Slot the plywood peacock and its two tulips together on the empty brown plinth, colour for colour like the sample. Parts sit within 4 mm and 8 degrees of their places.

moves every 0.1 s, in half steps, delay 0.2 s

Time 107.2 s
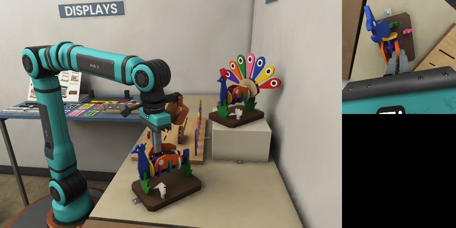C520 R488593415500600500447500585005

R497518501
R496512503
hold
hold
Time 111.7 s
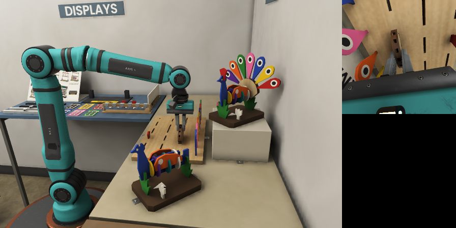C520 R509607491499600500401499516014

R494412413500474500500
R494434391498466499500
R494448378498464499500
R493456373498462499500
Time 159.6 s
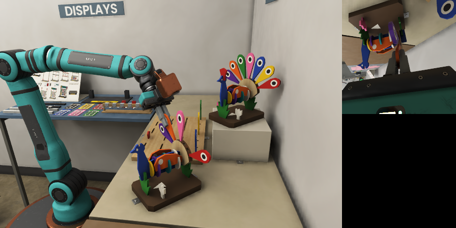C520 R497581438537572441584500554006

R498498499500498500516
hold
hold
hold
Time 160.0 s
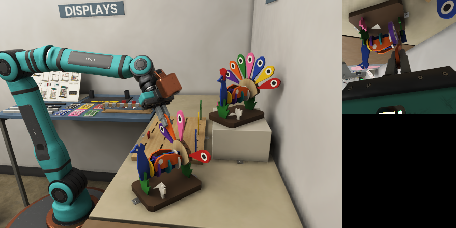C520 R497581438538572442584500554022

R496496503
R490482513
R480466528
R469440547
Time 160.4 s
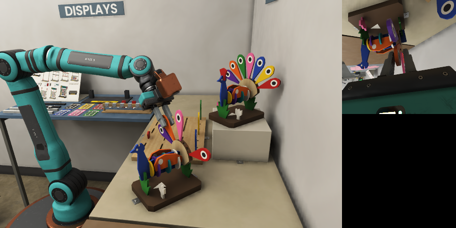C520 R497581438538572442584500554022

R460422565500502500500
R463416584500506500500
R474424598500510500509
R500454608500518500500
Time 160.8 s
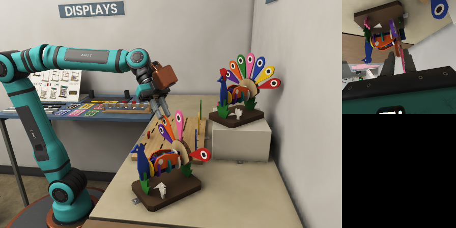C520 R492571446538572441584500554022

R527484612500526500500
R551514608500532500500
R567534602500534500500
R574546597500534500500
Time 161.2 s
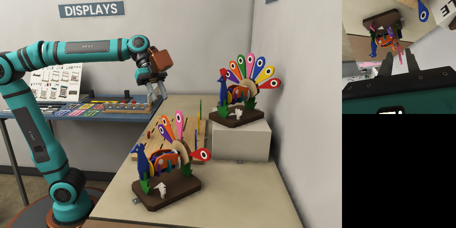C520 R493564464531572438590500545031

R577550596499534502500
R575550595499536502500
R575550595500536500500
R575552595498536499500
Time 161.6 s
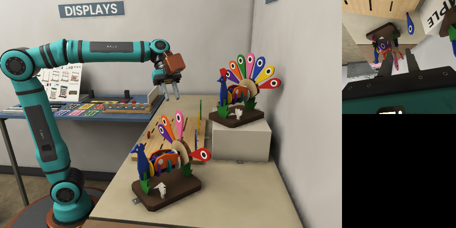C520 R505572480518571432596500526031

R575550595498534499500
R575550595500534500500
R572552591500534500500
R566566575500534500500
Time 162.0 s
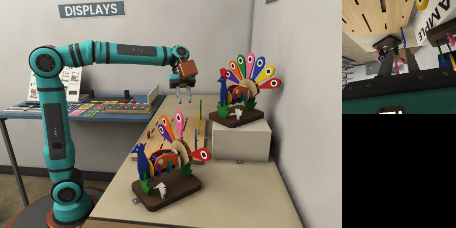C520 R517580496504571429600500506031

R558580550499530502500
R538582509500522500500
R516574476500512500500
R499554464
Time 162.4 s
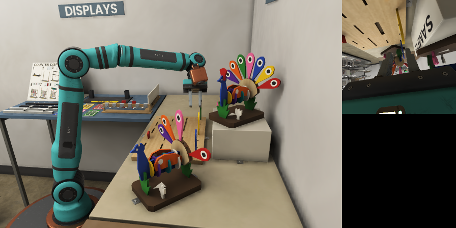C520 R529592508491570430599500487031

R495534469
R497518483
hold
hold
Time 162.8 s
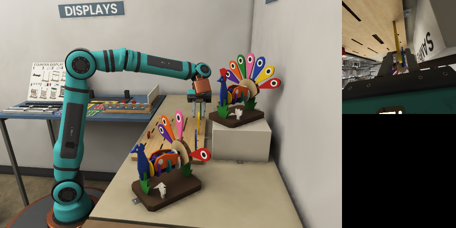C520 R529601503489570430599500484031

hold
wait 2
R498498499500500500469
hold
hold
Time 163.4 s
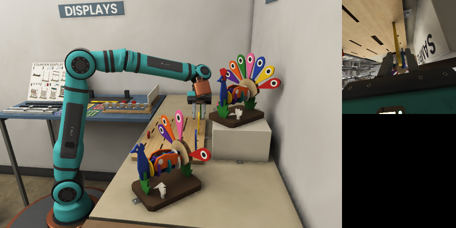C520 R529601503489570430599500484031

hold
hold
hold
R498484499
R498464499
